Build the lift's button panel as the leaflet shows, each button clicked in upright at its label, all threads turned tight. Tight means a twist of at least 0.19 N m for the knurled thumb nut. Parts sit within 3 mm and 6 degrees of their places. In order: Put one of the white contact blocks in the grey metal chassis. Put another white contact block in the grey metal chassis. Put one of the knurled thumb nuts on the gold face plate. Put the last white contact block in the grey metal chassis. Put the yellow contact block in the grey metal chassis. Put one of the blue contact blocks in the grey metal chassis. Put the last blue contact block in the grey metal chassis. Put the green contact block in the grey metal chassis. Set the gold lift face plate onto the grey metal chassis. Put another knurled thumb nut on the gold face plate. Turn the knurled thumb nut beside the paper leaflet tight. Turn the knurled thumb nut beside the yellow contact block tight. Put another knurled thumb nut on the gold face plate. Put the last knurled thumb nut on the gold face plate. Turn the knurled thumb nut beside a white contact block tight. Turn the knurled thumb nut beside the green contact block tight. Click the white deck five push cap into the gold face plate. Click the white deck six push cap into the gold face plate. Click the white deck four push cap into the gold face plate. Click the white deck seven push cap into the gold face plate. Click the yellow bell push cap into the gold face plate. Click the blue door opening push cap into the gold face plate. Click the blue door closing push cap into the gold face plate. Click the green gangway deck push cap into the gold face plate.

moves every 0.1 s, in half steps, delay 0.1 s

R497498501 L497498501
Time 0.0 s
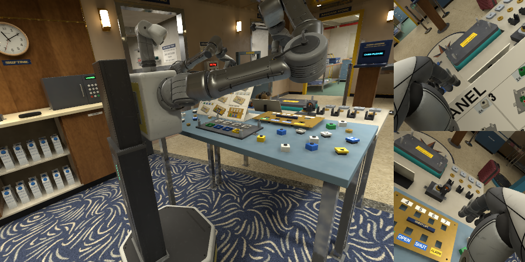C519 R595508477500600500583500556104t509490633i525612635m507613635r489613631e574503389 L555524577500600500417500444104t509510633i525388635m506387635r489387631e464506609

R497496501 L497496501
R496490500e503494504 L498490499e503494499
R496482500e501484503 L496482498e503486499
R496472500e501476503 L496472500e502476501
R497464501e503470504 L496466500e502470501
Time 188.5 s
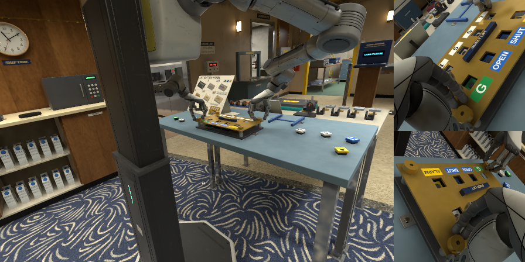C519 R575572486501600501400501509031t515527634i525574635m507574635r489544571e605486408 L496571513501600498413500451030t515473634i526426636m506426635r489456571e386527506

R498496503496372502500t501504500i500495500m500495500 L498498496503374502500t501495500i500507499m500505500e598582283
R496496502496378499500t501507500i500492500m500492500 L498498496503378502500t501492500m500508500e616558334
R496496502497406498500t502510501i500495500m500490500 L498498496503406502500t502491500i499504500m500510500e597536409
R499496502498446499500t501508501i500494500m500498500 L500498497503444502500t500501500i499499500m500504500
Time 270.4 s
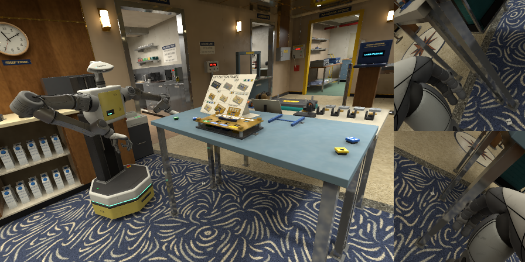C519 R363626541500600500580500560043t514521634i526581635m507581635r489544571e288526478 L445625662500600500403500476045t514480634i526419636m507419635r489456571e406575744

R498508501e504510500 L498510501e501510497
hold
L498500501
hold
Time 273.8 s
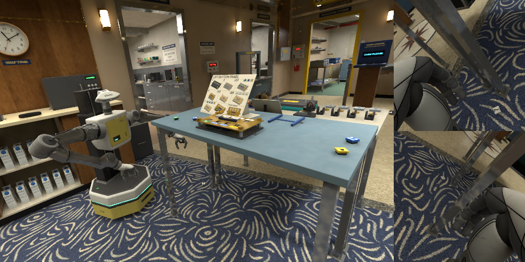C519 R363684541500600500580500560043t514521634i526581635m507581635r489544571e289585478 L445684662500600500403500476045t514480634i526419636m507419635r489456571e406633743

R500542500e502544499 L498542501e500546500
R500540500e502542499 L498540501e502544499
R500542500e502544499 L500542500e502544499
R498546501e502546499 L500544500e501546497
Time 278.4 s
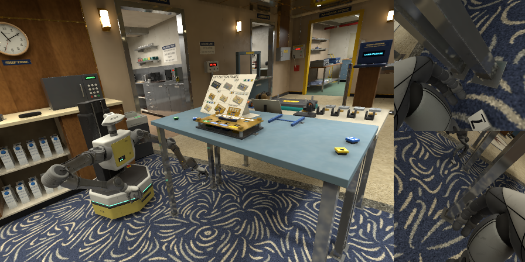C519 R363728541500600500580500560043t514521634i526581635m507581635r489544571e288629478 L489782674500600500400500492045t514480634i526419636m507419635r489456571e406696730

hold
L502498499
hold
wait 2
L500528500499502498500
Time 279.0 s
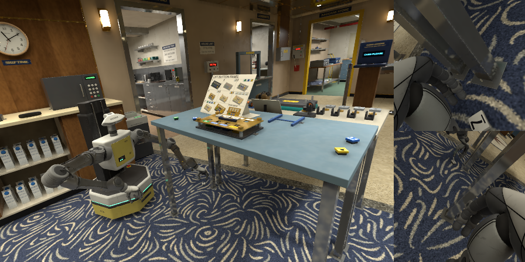C519 R363728541500600500580500560043t514521634i526581635m507581635r489544571e288629478 L490782674500600500400500492045t514480634i526419636m507419635r489456571e406696730

L500558500t500498500i500503500m500502500e494532473
L497570499t501494500i500506500m500505500e493538467
L500554500t501491500i500509500m500508500e495532471
L500532500t502490500i500510500m500510500
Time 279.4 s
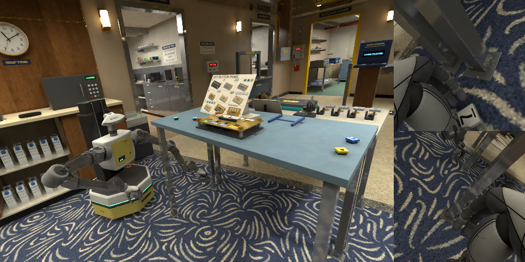C519 R363728541500600500580500560043t514521634i526581635m507581635r489544571e288629478 L490792674500600500400500493037t514476634i526423636m507422635r489456571e405701726

Lt501494500i500506500m500505500
Lt500497499i499502499m500501499
Lt501489497i499505498m500504498r500500498
Lt502481494i499509497m500508496r500500497
L498496501t502479494i499511497m500510497r500500497
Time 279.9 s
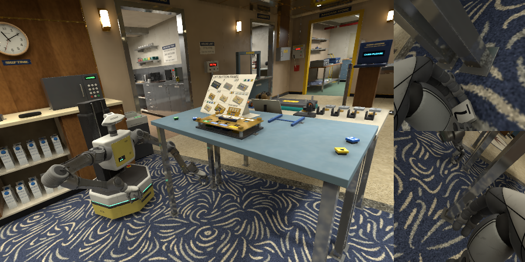C519 R363728541500600500580500560043t514521634i526581635m507581635r489544571e288629478 L490795674500600500400500493028t515471634i526428635m507427635r489456570e405703724

L500478500t502479494i498512497m499510497r500500497
L499454498t502480494r500500497
L492428498t502480494r500500497
L481414495500504500500t502479494r500499497
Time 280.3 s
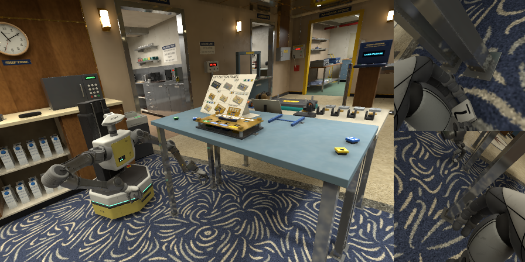C519 R363728541500600500580500560043t514521634i526581635m507581635r489544571e288629478 L489789674500600500400500493027t515471634i525428636m506428635r489456566e405701726

L463410491500508500500t502479494r500499497e502444552
L447414484500510500500t501479494r500499497
L433422481501510502500t501479494
L428430479499512503500t501479494r500499498
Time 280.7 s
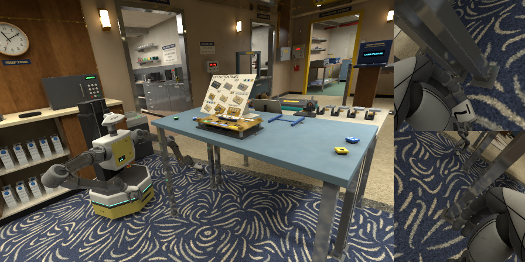C519 R363728541500600500580500560043t514521634i526581635m507581635r489544571e288629478 L481772672501600500400501498027t515471634i525428636m506428635r489455562e405691737

L424432479499514503500t501479494
L420434477500514500500t501479494r500499499
L420436477501514502500t501479494e492460530
L422436476499514503500t501479494e494458526
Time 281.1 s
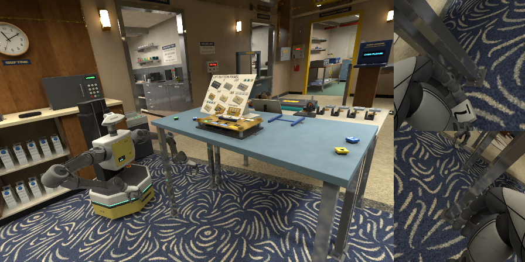C519 R363728541500600500580500560043t514521634i526581635m507581635r489544571e288629478 L465758667501600500400501507027t515471634i525428636m506428635r489454560e401684745

L423436478499514503500t501479494e493460525
L424440479499514503500t501479494e493466520
L436448481501512502500t501479494
L452460484500508500500t501479494
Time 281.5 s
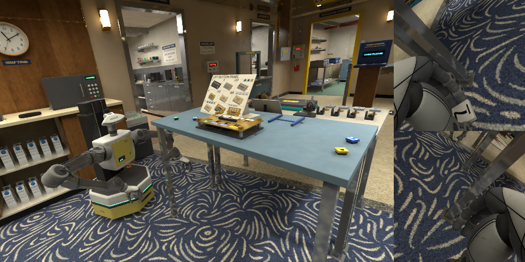C519 R363728541500600500580500560043t514521634i526581635m507581635r489544571e288629478 L450746663501600500401501517027t515471634i525428636m506428635r489454560e400676751

L473478493t501479494
L489492497t500479494
Lt500479494
L500498500501502502500t500479494
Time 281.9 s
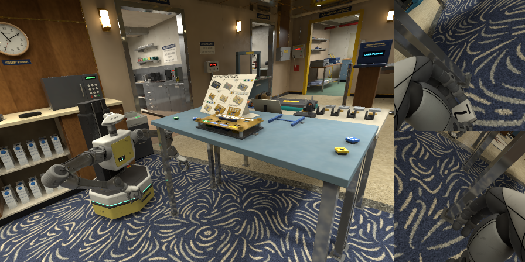C519 R363728541500600500580500560043t514521634i526581635m507581635r489544571e288629478 L445742662501600500402501519027t515471634i525428636m506428635r489454560e399674752

Lt500479494
L500498500t500479494
Lt500479494
R500494500 L500496500t500479494
R500488500e503490501 L500490500t500479494e500490500
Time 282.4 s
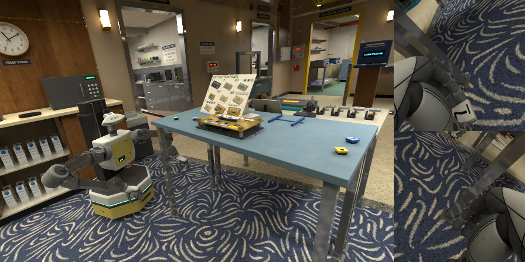C519 R363728541500600500580500560043t514521634i526581635m507581635r489544571e288629478 L445742662500600500402500520027t515471634i525428636m506428635r489454560e399673752

R498482501e503482501 L500482500t500479494e500482500
R498476501e503476501 L500474500t500479494e500476500
R500470500e502472499 L498470501t500479494e500472500
R500462500e502464499 L498462501t500479494e500464500
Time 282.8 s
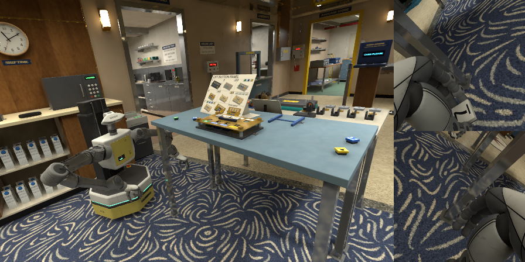C519 R363724541500600500580500560043t514521634i526581635m507581635r489544571e288625478 L445739662500600500402500520027t515471634i525428636m506428635r489454560e399670752

R498456501e502458499 L500454500t499479494e500458500
R500450500e500452500 L500450500t499479494e502454499
R500444500e498448501 L500444500t499479494e503450501
R500448500e499450503 L498448501t499479494e501452502
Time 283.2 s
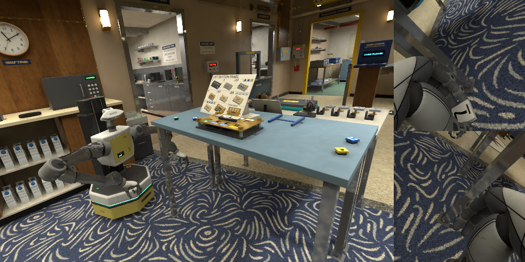C519 R363714541500600500580500560043t514521634i526581635m507581635r489544571e288614479 L445729662500600500402500520027t515471634i525428636m506428635r489454560e399659752

R498458501e503458501 L500456500t499479494e500460500
R500460500e502460499 L500460500t499479494e500462500
R500460500e502460499 L500460500t499479494e499460498
R497454499e502456499 L498454501t499479494e500456500
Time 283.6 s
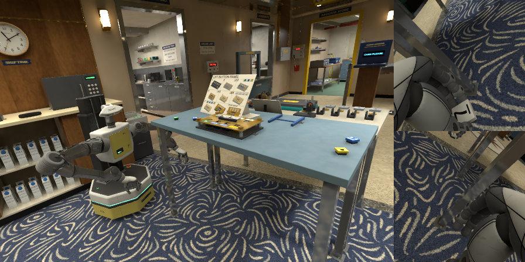C519 R363705541500600500580500560043t514521634i526581635m507581635r489544571e288605479 L445719662500600500402500520027t515471634i525429636m506428635r489454560e399650752

R498452501e502454499 L498452501t499479494i499511497e500454500
R500452500e503454501 L498452501t499479494e500454500
R500454500e503456501 L500454500t499479494e502456499
R500456500e502456499 L500454500t499479494e502458499
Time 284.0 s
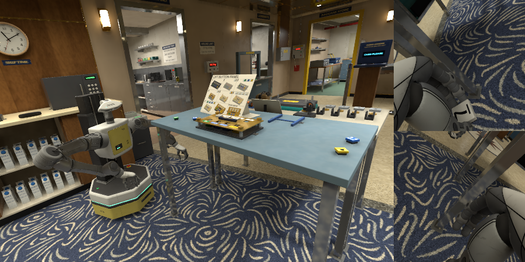C519 R363697541500600500580500560043t514521634i526581635m507581635r489544571e288598479 L445711662500600500402500520027t515471634i526429636m506428635r489454560e399643752

R498458501e502458499 L500456500t498479494e500460500
R498458501e502460499 L498458501t498479494e500460500
R498458501e502458499 L499458498t498479494e500460500
R500454500e503456501 L497454499t498479494e502458499
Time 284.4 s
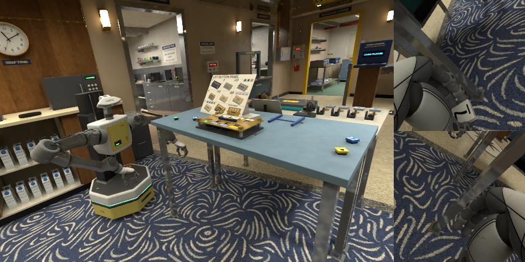C519 R363688541500600500580500560043t514521634i526581635m507581635r489544571e288589479 L445702662500600500402500520027t515471634i526429636m506428635r489454560e399634752

R500458500e503458501 L500458500t498479494e500460500
R500458500e502460499 L501458502t498479494e500460500
R498460501e502460499 L500458500t498479494e500460500
R498456501e502458499 L498456501t498479494e500458500
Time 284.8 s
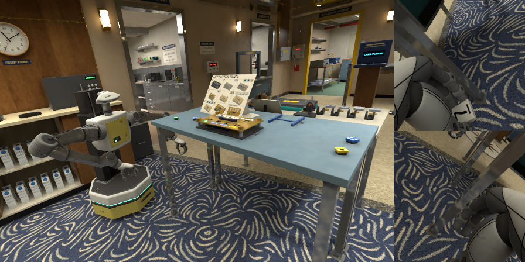C519 R363679541500600500580500560043t514521634i526581635m507581635r489544571e288581479 L445694662500600500402500520027t515471634i526429636m506428635r489454560e399626752

R498454501e502456499 L498454501t498479494e500456500
R500454500e502454499 L498454501t498479494m500509497e500456500
R499456498e503456501 L499456498t498479494e502458499
R500458500e503458501 L500458500t498480494e502460499
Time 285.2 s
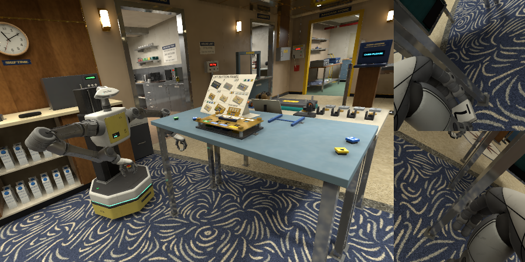C519 R363670541500600500580500560043t514521634i526581635m507581635r489544571e288572479 L445685662500600500402500520027t515471634i526429636m506428635r489454560e399617752

R498462501e502462499 L500460500t498480494e500462500
R498460501e502462499 L498458501t498479494e500460500
R498454501e502456499 L498454501t498479494e500456500
R498450501e503452501 L498452501t498480494e500454500
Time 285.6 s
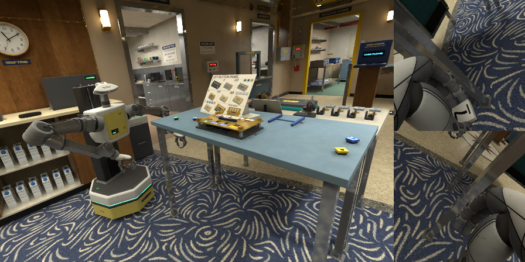C519 R363662541500600500580500560043t514521634i526581635m507581635r489544571e288564479 L445677662500600500402500520027t515471634i526429636m507428635r489454560e399608752

R498452501e503454501 L500452500t498480494e502456499
R500458500e503458501 L500456500t498480494e502460499
R500464500e504466500 L500464500t498480494e502466499
R500464500e502464499 L498464501t497480494e499464498
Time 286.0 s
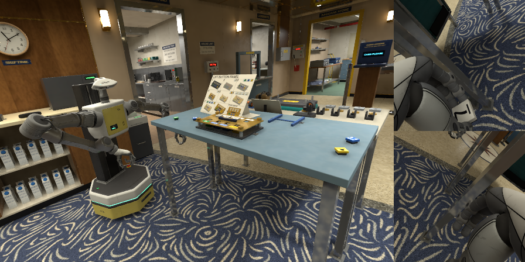C519 R363653541500600500580500560043t514521634i526581635m507581635r489544571e288554479 L445667662500600500402500520027t515471634i526429636m507428635r489454560e399599752

R498458501e502460499 L497456499t497480494e500460500
R498456501e502458499 L497454499t497480494e500458500
R498454501e503456501 L498454501t497480494e502458499
R500458500e503458501 L498460501t497480494e502460499
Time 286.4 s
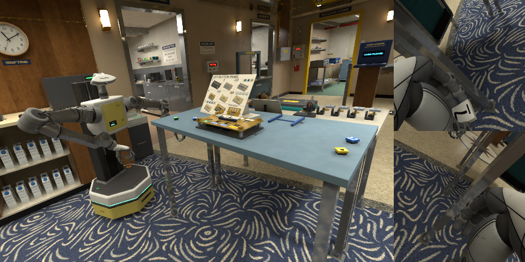C519 R363644541500600500580500560043t514521634i526581635m507581635r489544571e288544479 L445658662500600500402500520027t515471634i526429636m507428635r489454560e399589752

R498462501e503464501 L500462500t497480494e502464499
R497464499e502464499 L500464500t497480494e499466498
R498460501e503460498 L500458500t497480494e499460498
R500458500e506458499 L498458501t497480494e499458498
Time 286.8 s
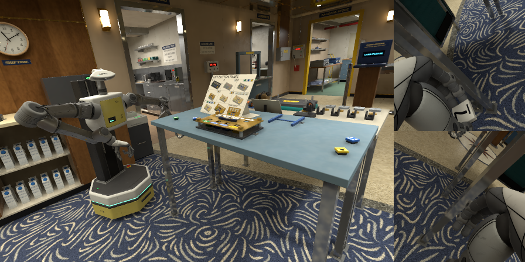C519 R363637541500600500580500560043t514521634i526581635m507581635r489544571e288538479 L445651662500600500402500520027t515471634i526429636m507428635r489454560e399583752

R498462501e506462499 L498462501t497480494e499460498
R498470501e504470500 L498470501t497480494e499468498
R498478501e504478500 L498476501t497480494e502478499
R498484501e503484501 L500484500t497480494e502486499
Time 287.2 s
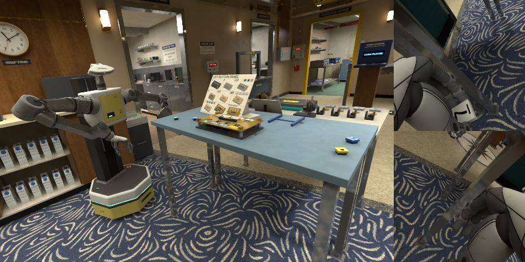C519 R363629541500600500580500560043t514521634i526581635m507581635r489544571e288531478 L445644662500600500402500520027t515471634i526429636m507428635r489454560e399575752

R498488501 L500488500t497480494
Lt497480494
Lt497480494
Lt497480494
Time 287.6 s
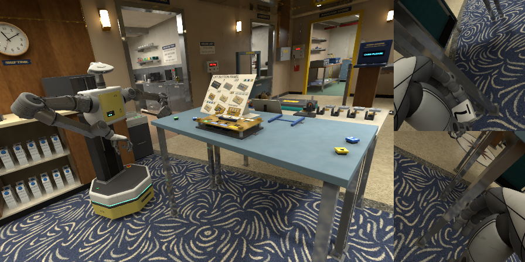C519 R363628541500600500580500560043t514521634i526581635m507581635r489544571e288528478 L445642662500600500402500520027t515471634i526429636m507428635r489454560e399573752

Lt497480494
Lt497480494
R500496500 L498496501t497480494
R500492500e502494499 L498490501t497480494e500494500
R498486501e502488499 L498484501t497480494e501486497
R498478501e502480499 L498478501t497480494e501478497
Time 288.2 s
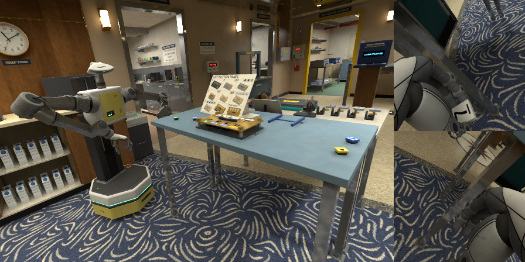C519 R363627541500600500580500560043t514521634i526581635m507581635r489544571e288528478 L445641662500600500402500520027t515471634i526429636m507428635r489454560e399573752

R498470501e504472500 L500472500t497480494e501474497
R498464501e503466501 L500464500t497480494e501468497
R498458501e503460501 L498458501t496480494e502462499
R498452501e501456502 L497452499t496480494e502458499
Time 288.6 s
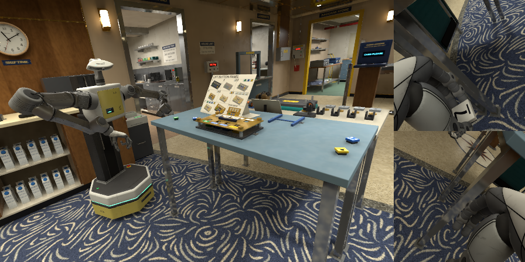C519 R363620541500600500580500560043t514521634i526581635m507581635r489544571e288523478 L445635662500600500402500520027t515471634i526429636m507428635r489454560e399567752

R500446500e501448502 L498446501t496480494e502452499
R498446501e501448502 L498444501t496480494e502450499
R498450501e501452502 L498450501t496480494e502454499
R498458501e503460501 L500458500t496480494e502460499
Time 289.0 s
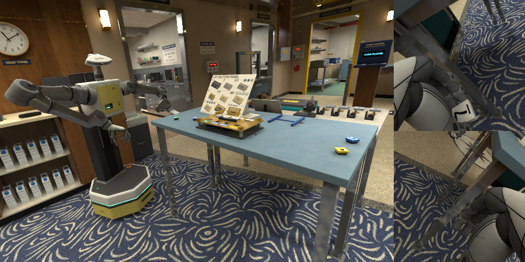C519 R363610542500600500580500560043t514521634i526581635m507581635r489544571e288513479 L445624662500600500402500520027t515471634i526429636m507428635r489454560e399557752

R499460498e503462501 L498460501t496480494e502462499
R499462498e504462500 L498460501t496480494e501464497
R498458501e504460500 L497458499t496480494e501460497
R498454501e504456500 L498452501t496480494e502456499
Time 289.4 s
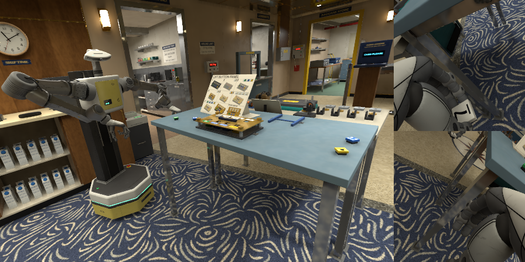C519 R363601541500600500580500560043t514521634i526581635m507581635r489544571e288502479 L445615662500600500402500520027t515471634i526429636m507428635r489454560e399547752

R498454501e503456501 L498452501t496480494e502456499
R498456501e503458501 L498456501t496480494e502460499
R498462501e504464500 L498464501t496480494e501464497
R498458501e504460500 L500460500t496480494e501462497
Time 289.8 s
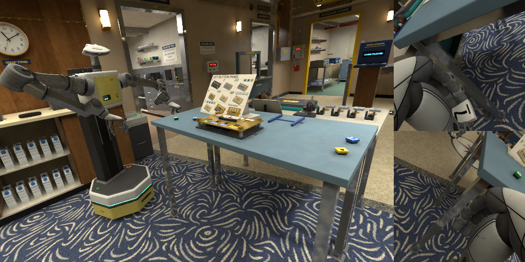C519 R363593541500600500580500560043t514521634i526581635m507581635r489544571e288495479 L445607662500600500402500520027t515471634i526429636m507428635r489454560e399540752

R498454501e503454501 L500452500t496480494e502456499
R498456501e503458501 L498454501t496480494e502458499
R498462501e504464500 L498462501t496480494e499464498
R498458501e504460500 L497460499t496480494e501460497
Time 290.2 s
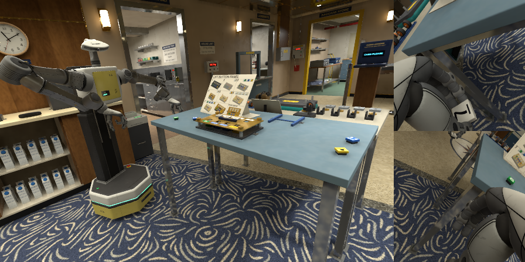C519 R363584541500600500580500560043t514521634i526581635m507581635r489544571e288487479 L445599662500600500402500520027t515471634i526429636m507428635r489454560e399532752

R498452501e503454501 L497452499t496480494e502454499
R497452499e503454501 L498450501t496480494e502454499
R497456499e504456500 L498454501t496480494e500458500
R498454501e504454500 L498454501t496480494e502456499
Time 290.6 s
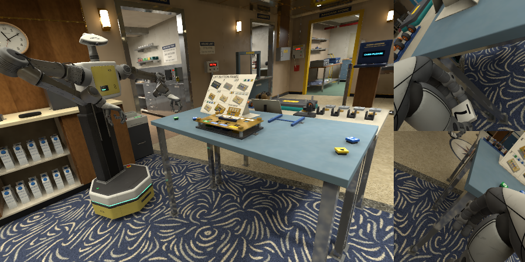C519 R363575541500600500580500560043t514521634i526581635m507581635r489544571e288478479 L445590662500600500402500520027t515471634i526429636m507428635r489454560e399523752

R498454501e504456500 L498454501t496480494e502456499
R498452501e503454501 L498452501t496480494e502456499
R498458501e504460500 L498458501t496480494e501460497
R498458501e504458500 L498456501t496480494e502458499
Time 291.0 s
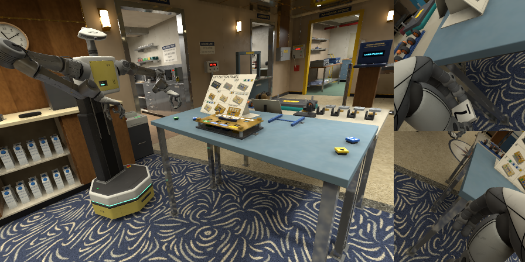C519 R363566541500600500580500560043t514521634i526581635m507581635r489544571e288468479 L445580662500600500402500520027t515471634i526429636m507428635r489454560e399514752

R498458501e504460500 L498456501t495480494e502460499
R498458501e503460501 L498458501t495480494e502462499
R498462501e504464500 L498464501t495480494e501466497
R498460501e504462500 L498460501t495480494e501462497
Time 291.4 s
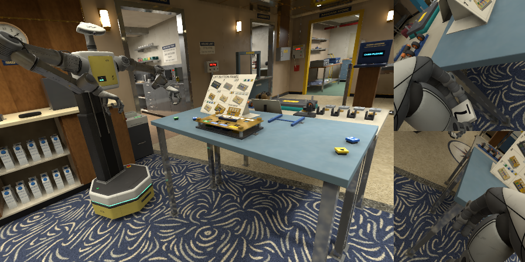C519 R363558541500600500580500560043t514521634i526581635m507581635r489544571e288460479 L445572662500600500402500520027t515471634i526429636m507428635r489454560e399505752

R498458501e504458500 L497456499t495480494e501458497
R498454501e503454501 L497452499t495480494e502456499
R497456499e503458501 L498456501t495480494e502460499
R498456501e503458501 L498456501t495480494e502460499
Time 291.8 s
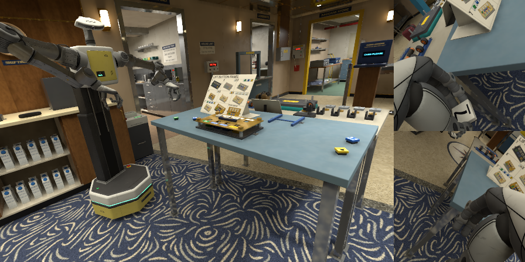C519 R363548541500600500580500560043t514521634i526581635m507581635r489544571e288449479 L445562662500600500402500520027t515471634i526429636m507428635r489454560e399495752

R498462501e504462500 L498460501t495480494e501462497
R498458501e504460500 L498458501t495480494e502460499
R498458501e503460501 L498458501t495480494e502460499
R498460501e503462501 L498460501t495480494e502464499
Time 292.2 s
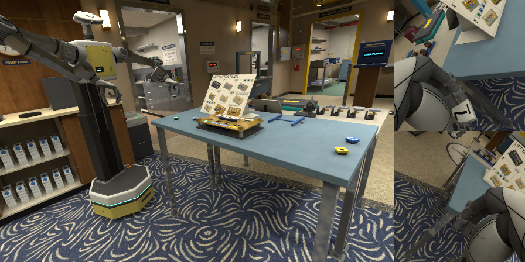C519 R363541541500600500580500560043t514521634i526581635m507581635r489544571e288443479 L445555662500600500402500520027t515471634i526429636m507428635r489454560e399488752

R498466501e504466500 L498464501t495480494e501468497
R498464501e504464500 L498464501t495480494e501466497
R498462501e504462500 L498462501t495480494e501464497
R497464499e504464500 L498464501t495480494e501464497
